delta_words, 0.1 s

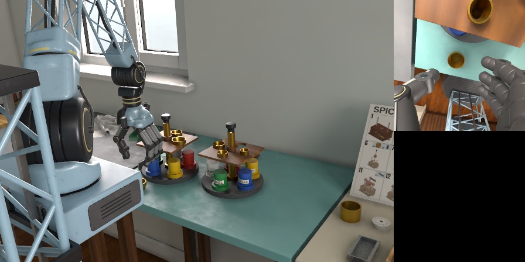R -227 583 1311, 1 100 -1, 91 -1 -41, 72, tips 0 -48 176, 30 47 178, 0 47 178, -30 46 178. Camera 713, -2 36 93, 100 5 0

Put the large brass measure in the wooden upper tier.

R left 8 down 47 near 1 cw 3 open 1t500500500i500500500m500500500r500500500
